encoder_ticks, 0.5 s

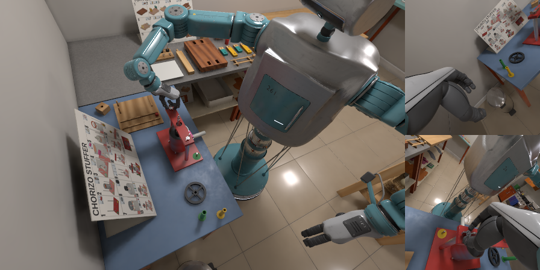R joints 91 58 -95 84 124 -93 -110, 412 -324 210, -1 0 -100, -69 72 1, 8, tips 15 30 124, 16 63 126, 7 43 74. L joints 128 81 -120 119 86 -54 15, 450 332 301, 0 0 -100, -91 42 0, 52, tips 15 -13 124, 21 -80 125, 4 -80 125. Torso joints 350. Base. Camera 754 120 840, -45 -33 -83, -70 71 10
3078,2710,965,2998,3455,986,793,8,15,30,124,16,63,126,7,43,74,3506,2970,681,3407,3027,1438,2224,52,15,-13,124,21,-80,125,4,-80,125,350,0,0,2048

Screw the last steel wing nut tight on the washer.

3070,2880,961,3164,3452,1293,1184,8,15,30,124,15,63,125,7,43,74,3505,2969,680,3406,3028,1439,2223,52,15,-13,124,21,-81,125,4,-81,125,350,0,0,2048
